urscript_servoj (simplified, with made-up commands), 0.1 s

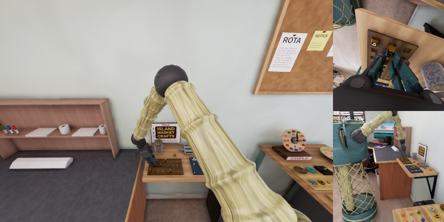R joints 125 -7 18 95 -39 -50 152, 733 -83 54, -9 -36 -93, 97 -24 -1, 17. Torso joints 715. Base. Camera 140 -24 727, 88 -24 -41, -26 -96 0
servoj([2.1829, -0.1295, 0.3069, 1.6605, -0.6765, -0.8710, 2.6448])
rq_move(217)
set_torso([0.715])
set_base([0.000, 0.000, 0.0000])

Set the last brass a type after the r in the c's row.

servoj([2.2246, -0.0393, 0.3373, 1.7164, -0.7395, -0.8694, 2.5019])
rq_move(235)
set_base([0.000, 0.000, -0.0004])
